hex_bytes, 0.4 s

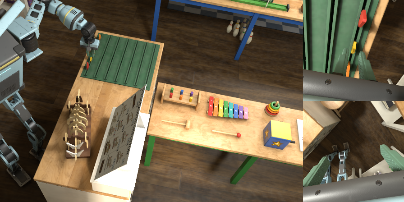R -614 1194 479, 0 100 0, -64 0 -77, 110. L -253 1491 1417, -1 100 0, -99 -1 17, 22. Base. Camera 1567, 8 81 58, 100 -9 0

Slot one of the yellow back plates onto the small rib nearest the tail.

8008008008008008000007FA800840800800800CD6800800800
